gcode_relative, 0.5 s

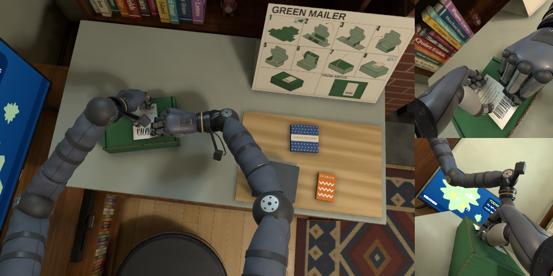R 581 60 254, -13 76 -64, -10 63 77, 0, tips 15 38 124, 16 53 125, 6 44 73, -10 40 65, -21 39 58. L 635 108 253, -17 -7 -98, -97 21 16, 49, tips 15 -15 124, 21 -79 125, 4 -78 124, -12 -80 122, -27 -82 109. Base. Camera 351 -127 1214, 24 3 -97, 11 -99 0

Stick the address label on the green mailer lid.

T1 G91 G1 X0.0 Y0.0 Z0.0 A0.0 B0.0 C0.0 S3.2
T1 M100 (thumb) -0.6 -7.8 0.4
T1 M100 (index) -0.9 9.4 0.1
T2 G91 G1 X0.0 Y0.0 Z0.0 A0.0 B0.0 C0.0 S49.5
T2 M100 (middle) 0.0 -0.5 1.1
